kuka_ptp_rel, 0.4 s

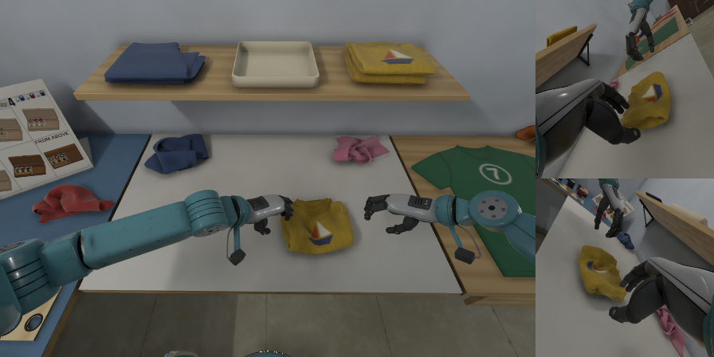R joints 13 56 -25 97 95 -44 -55, 435 -282 102, 14 21 -97, 55 79 25, 44, tips 15 17 124, 21 76 125, 4 77 125. L joints 45 29 -74 102 32 -38 20, 433 -22 102, 14 -22 -96, -55 79 -27, 44, tips 15 -18 124, 21 -76 125, 4 -76 125. Torso joints 392. Base. Head 0 50. Camera 119 0 644, 65 0 -76, 0 -100 0

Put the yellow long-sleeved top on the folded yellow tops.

R: PTP_REL {A1 -15.43, A2 2.58, A3 3.20, A4 17.27, A5 -34.84, A6 13.43, A7 40.08}
R: GRIP(44.5)
L: PTP_REL {A1 -14.83, A2 -6.11, A3 4.99, A4 9.36, A5 -26.91, A6 -16.80, A7 16.48}
L: GRIP(43.8)
